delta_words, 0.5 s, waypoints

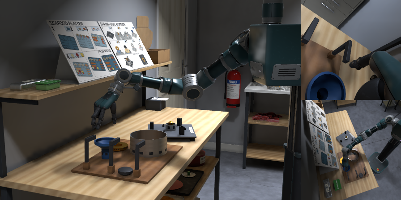R -194 405 1567, -11 99 4, -59 -3 -80, 96, tips 15 -12 123, 23 101 126, 7 106 125, -10 41 66, -21 39 60. Base. Camera 1390, 0 19 98, 100 0 0

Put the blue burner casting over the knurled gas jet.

R right 1 down 62 near 3 tipaway 0t500500500i500504498m500500500l500500500 B500500500
